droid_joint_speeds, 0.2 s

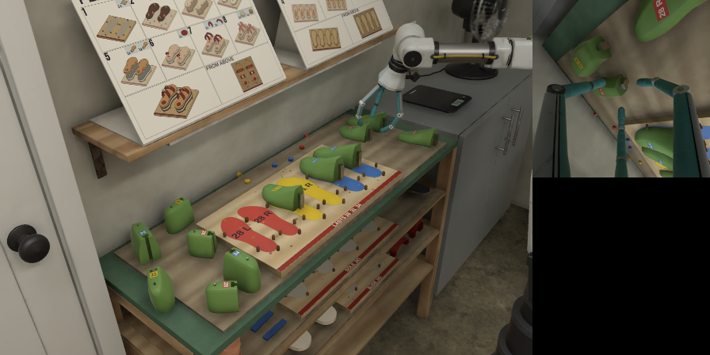R joints 72 66 -71 101 71 -73 -88, 663 -428 77, 34 2 -94, -51 84 -17, 68, tips 0 -41 199, 35 20 200, -34 20 199. Torso joints 318. Base. Camera -86 848 785, 59 -61 -53, -74 -67 -5

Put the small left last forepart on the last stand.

[-0.01, -0.02, 0.00, -0.02, -0.01, 0.01, 0.00, 0.61, 0.000, 0.000, 0.000, 0.000, 0.000, 0.000, 0.000, 0.000, 0.000, 0.000, 0.000, 0.000, 0.00]
